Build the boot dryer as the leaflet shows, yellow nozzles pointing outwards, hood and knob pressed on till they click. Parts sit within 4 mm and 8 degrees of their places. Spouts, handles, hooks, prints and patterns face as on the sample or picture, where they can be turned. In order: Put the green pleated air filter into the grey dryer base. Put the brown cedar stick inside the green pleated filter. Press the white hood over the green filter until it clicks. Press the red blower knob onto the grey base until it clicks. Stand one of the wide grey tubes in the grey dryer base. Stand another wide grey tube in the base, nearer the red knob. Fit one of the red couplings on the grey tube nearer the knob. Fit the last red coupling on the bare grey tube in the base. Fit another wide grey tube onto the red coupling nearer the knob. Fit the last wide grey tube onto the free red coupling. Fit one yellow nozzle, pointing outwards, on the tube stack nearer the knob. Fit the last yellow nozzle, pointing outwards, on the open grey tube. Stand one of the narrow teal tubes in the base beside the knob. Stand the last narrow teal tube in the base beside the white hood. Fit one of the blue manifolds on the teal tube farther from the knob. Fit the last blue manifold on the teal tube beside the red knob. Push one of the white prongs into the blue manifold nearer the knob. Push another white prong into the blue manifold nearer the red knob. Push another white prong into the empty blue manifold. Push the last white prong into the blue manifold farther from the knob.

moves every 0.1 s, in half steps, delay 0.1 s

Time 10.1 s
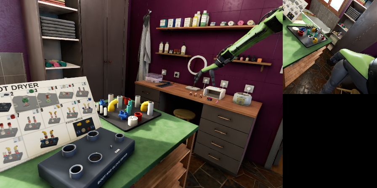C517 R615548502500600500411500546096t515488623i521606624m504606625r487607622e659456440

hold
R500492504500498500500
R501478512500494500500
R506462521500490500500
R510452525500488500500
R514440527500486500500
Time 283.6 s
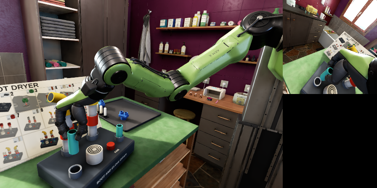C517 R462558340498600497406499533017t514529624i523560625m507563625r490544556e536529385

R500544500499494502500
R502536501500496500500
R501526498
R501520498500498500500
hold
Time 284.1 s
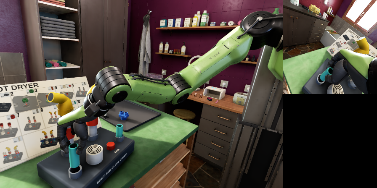C517 R462568339497600497404499529017t514529624i523560625m507563625r490544556e539533386

hold
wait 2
R500500500t504523492i497484493
Rt505525491i497483493m499492497
R503502499m499491497
R503506499500498500500
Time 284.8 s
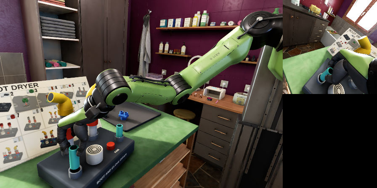C517 R462569339497600497404498529017t514529624i523560625m507562625r490544556e539533387

R501508498
R500510500t504526491i498482493
R501510498
R501510498500498500500
R500510500
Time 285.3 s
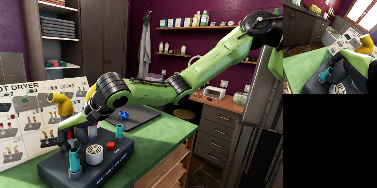C517 R462572339498600497404499528017t515529624i524560625m506562625r490544556e540534387

R502512501500498500500
R500514500t505529489i496482492m500490496
R500516500500498500500t506531487i496480491m500489495
R500516500
R502518501
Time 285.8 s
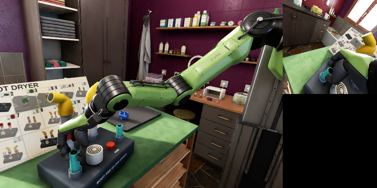C517 R462573339497600496403498526016t514529624i526559625m506562625r490544556e540534387

R499518502500498500500
R499520502t506529489m499486494
R501520503501498498500
R502520501
R502520501500498500500
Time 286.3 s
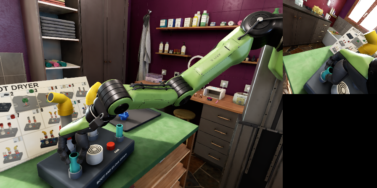C517 R462576339497600496403498525014t514531624i528556624m506563625r490544556e541535387

R501520503500498500500t507529488i491482491
R501520503
R501518503
R501512503
R499510502
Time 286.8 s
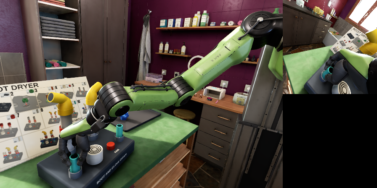C517 R462577339496600496403497524013t515530624i529554623m506563624r490544556e541535387

R499506502501502498500
R499502502t507530488i490483491
R499500502
hold
hold
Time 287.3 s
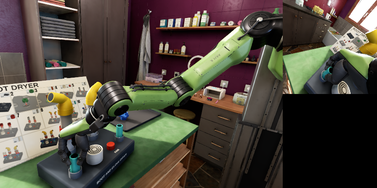C517 R462577339497600496403498524014t515530624i528555624m506563625r490544556e541535387

Rt506523492i493485493m500490496
R500500500t502508498i497495498m500496499
Rt500499500i501500500m500501500
Rt500498500i502502500m500502500
Rt500498500i502503500m500503500
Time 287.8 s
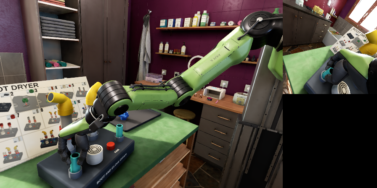C517 R462576339497600496403498524016t515528624i526556624m506564625r490544556e541535387

Rt500497500i501504500m500504500
Rt500493500i500514500m500509500r500498504
R500498500t500494500i498513501m500505500r500497506
Rt500497500i498509501r500497507
R500494500t500498500i497505501m500501500r500499505
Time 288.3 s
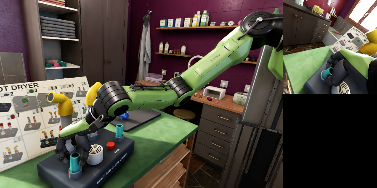C517 R462577339497600496403498524033t515522624i527569624m506572625r490542559e541535387

R500478500500504500500t500492500i498509500m500508500r500500504
R500456500500508500500i498508500
R500432500500510500500
R500416500500510500500t500498500
R500402500500508500500
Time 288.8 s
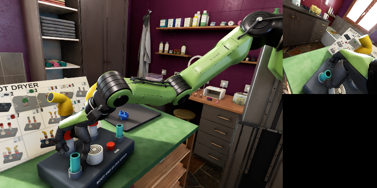C517 R462568339497600497404498529050t515514624i524579625m506580625r490541565e539533387

R500394500501506498500
R499390502501506498500
R497390505
R491396522504506497500
R482406545504512495500
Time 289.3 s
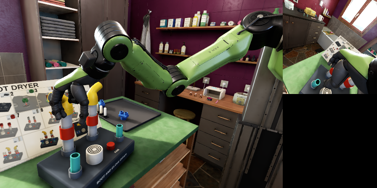C517 R462541340497600497406498535051t515513624i524579625m506580625r490541566e532524383

R471428568503522495500
R463448584502530496500
R460462594500534500500
R462468591499534502500
R473476565496528503500
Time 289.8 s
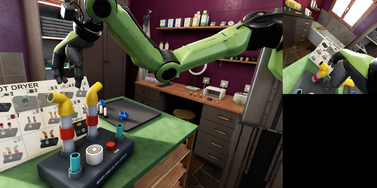C517 R454523357500600499416500554051t515513624i524579625m506580625r490541566e525511386

R485486535494522504500
R496496513
R500500504499504502500
R502500501
hold
